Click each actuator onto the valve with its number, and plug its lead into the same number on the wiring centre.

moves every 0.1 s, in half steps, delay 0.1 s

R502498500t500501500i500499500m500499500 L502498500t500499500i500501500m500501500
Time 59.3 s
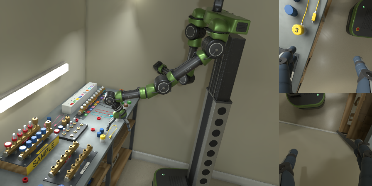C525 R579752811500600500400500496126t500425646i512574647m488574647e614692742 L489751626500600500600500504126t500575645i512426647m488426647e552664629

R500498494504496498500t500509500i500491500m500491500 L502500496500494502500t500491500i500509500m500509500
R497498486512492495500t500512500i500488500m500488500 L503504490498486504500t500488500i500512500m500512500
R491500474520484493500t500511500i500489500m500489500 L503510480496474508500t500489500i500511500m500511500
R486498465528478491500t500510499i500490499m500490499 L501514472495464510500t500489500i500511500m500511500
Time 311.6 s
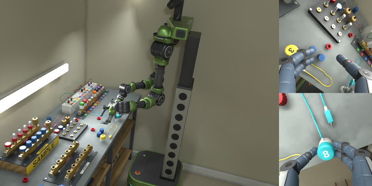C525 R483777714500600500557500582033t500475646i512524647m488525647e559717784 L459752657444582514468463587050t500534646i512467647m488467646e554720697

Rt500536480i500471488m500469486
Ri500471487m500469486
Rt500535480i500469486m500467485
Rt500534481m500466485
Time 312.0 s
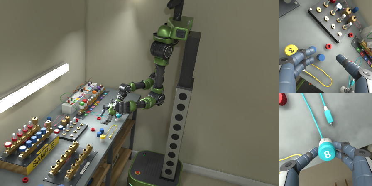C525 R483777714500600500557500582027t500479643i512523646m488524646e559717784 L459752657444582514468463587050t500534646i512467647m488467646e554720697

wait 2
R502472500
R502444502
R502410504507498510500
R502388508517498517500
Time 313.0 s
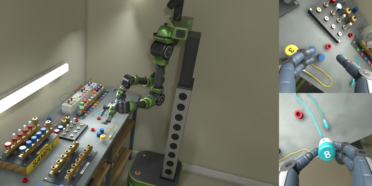C525 R483753717486598512556497583027t500479643i512523646m488524646e560717783 L459752657444582514468463587050t500534646i512467647m488467646e554720697

R501360560534510532500
R502364568534514532500
R502368576534516530500
R502372584534520530500
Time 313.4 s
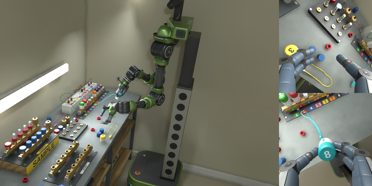C525 R482732726471591530561493579027t500479643i512523646m488524646e561717782 L459752657444582514468463587050t500534646i512467647m488467646e554720697

R505380594532524530500
R507386600530526528500
R512394608527530527500t500533482i500468486
R514402613525532527500
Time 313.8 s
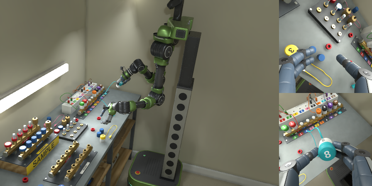C525 R482714740462579548571492570027t500479643i512523646m488524646e561717781 L459752657444582514468463587050t500534646i512467647m488467646e554720697

R516412617523534525500
R518422621521536523500
R521430625519540521500
R523436625517542521500
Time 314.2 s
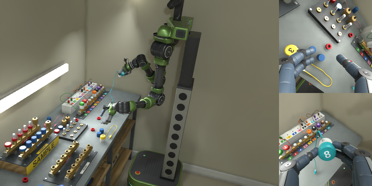C525 R484700758462568563583495556027t500479643i512523646m488524646e562717782 L459752657444582514468463587050t500534646i512467647m488467646e554720697

R525438625515542519500
R526440623511542517500
R524436619509544516500
R522434611505544514500
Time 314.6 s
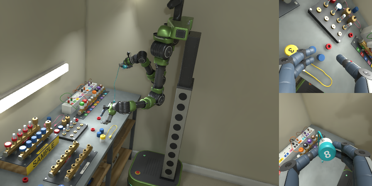C525 R487690778471560574593501536027t500479643i512523646m488524646e563718785 L459752657444582514468463587050t500534646i512467647m488467646e554720697

R517436593503538512500
R512446571501530510500
R508462546502520506500
hold
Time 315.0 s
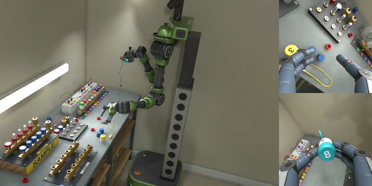C525 R490681792483558579598506517027t500479643i512523646m488524646e559717785 L459752657444582514468463587050t500534646i512467647m488467646e554720697

hold
hold
hold
hold
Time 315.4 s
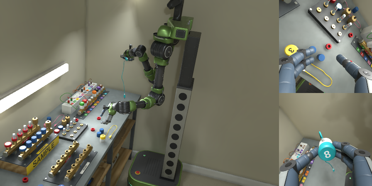C525 R490679793485557580599507514027t500479643i512523646m488524646e557717784 L459752657444582514468463587050t500534646i512467647m488467646e554720697

hold
hold
hold
Rt500533483i500468485
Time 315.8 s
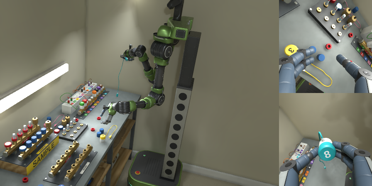C525 R490679793485557581599507514027t500479643i512523646m488524646e557717784 L459752657444582514468463587050t500534646i512467647m488467646e554720697

hold
hold
hold
hold
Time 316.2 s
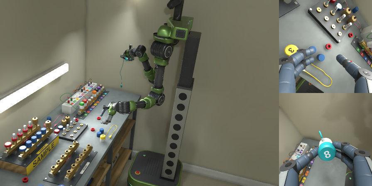C525 R490679793485557581599507514027t500479643i512523646m488524646e557717784 L459752657444582514468463587050t500534646i512467647m488467646e554720697

hold
hold
hold
hold
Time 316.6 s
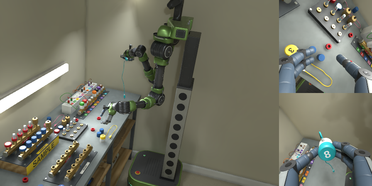C525 R490679793485557581599507514027t500479643i512523646m488524646e557717784 L459752657444582514468463587050t500534646i512467647m488467646e554720697

hold
hold
hold
hold
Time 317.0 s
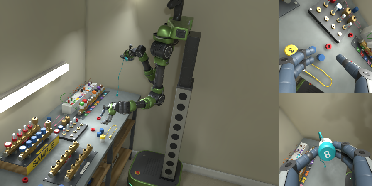C525 R490679793485557581599507514027t500479643i512523646m488524646e557717784 L459752657444582514468463587050t500534646i512467647m488467646e554720697

hold
hold
hold
hold
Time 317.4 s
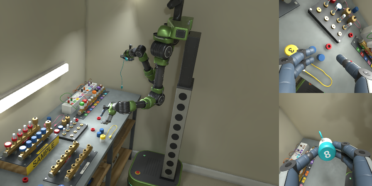C525 R490679793485557581599507514027t500479643i512523646m488524646e557717784 L459752657444582514468463587050t500534646i512467647m488467646e554720697

hold
hold
hold
Rt500532484m500466484
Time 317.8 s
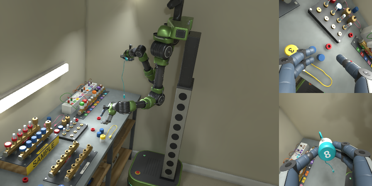C525 R490679793485557581599507514027t500479643i512523646m488524646e557717784 L459752657444582514468463587050t500534646i512467647m488467646e554720697

hold
hold
hold
hold
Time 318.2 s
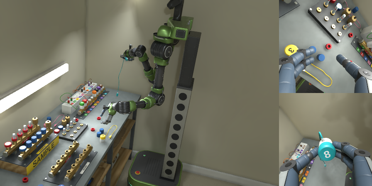C525 R490679793485557581599507514027t500479643i512523646m488523646e557717784 L459752657444582514468463587050t500534646i512467647m488467646e554720697

hold
hold
hold
hold
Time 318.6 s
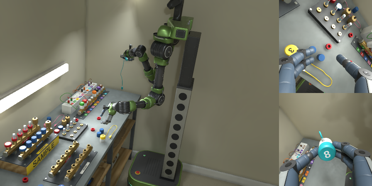C525 R490679793485557581599507514027t500479643i512523646m488523646e557717784 L459752657444582514468463587050t500534646i512467647m488467646e554720697

hold
hold
hold
hold
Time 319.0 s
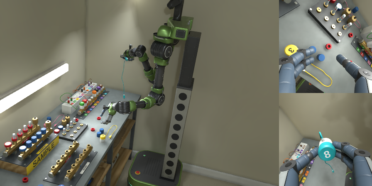C525 R490679793485557581599507514027t500479643i512523646m488523646e557717784 L459752657444582514468463587050t500534646i512467647m488467646e554720697

hold
hold
hold
hold
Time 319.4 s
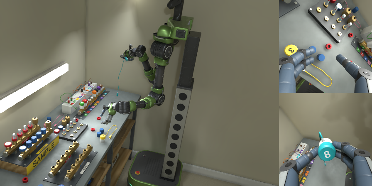C525 R490679793485557581599507514027t500479643i512523646m488523646e557717784 L459752657444582514468463587050t500534646i512467647m488467646e554720697

hold
hold
hold
Rt500532485i500467484
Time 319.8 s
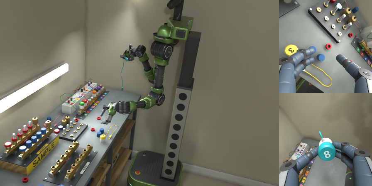C525 R490679793485557581599507514027t500479643i512523646m488523646e557717784 L459752657444582514468463587050t500534646i512467647m488467646e554720697

hold
hold
hold
hold
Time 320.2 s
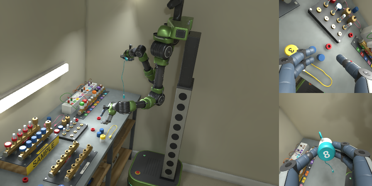C525 R490679793485557581599507514027t500478644i512522645m488522646e557717784 L459752657444582514468463587050t500534646i512467647m488467646e554720697

Rt500534483i500469485
hold
hold
hold
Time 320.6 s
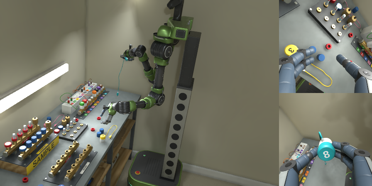C525 R490679793485557581599507514027t500478644i512522645m488522646e557717784 L459752657444582514468463587050t500534646i512467647m488467646e554720697

hold
hold
hold
hold
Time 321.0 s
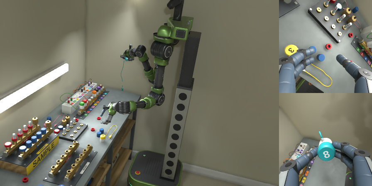C525 R490679793485557581599507514027t500478644i512522645m488522646e557717784 L459752657444582514468463587050t500534646i512467647m488467646e554720697

hold
hold
hold
hold
